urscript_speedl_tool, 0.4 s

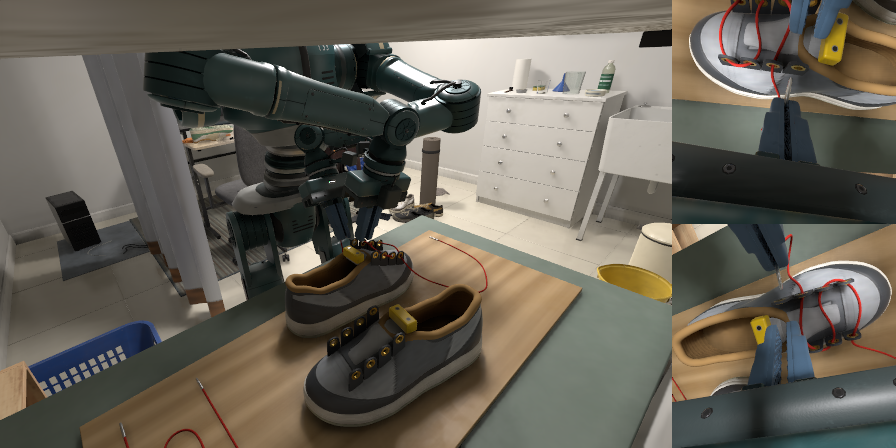R 37 303 565, -24 97 8, 82 16 54, 8. L -4 334 627, 27 85 -45, -82 -4 -57, 3. Base. Camera 447, -2 45 89, 100 6 0

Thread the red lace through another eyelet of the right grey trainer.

speedl(in_tool([0.004, 0.002, 0.008, 0.00, 0.00, 0.01]), a=5) # right
rq_move(235) # right
speedl(in_tool([0.002, 0.009, 0.008, 0.00, 0.00, 0.00]), a=5) # left
rq_move(255) # left
set_base([0.000, 0.000, 0.000])
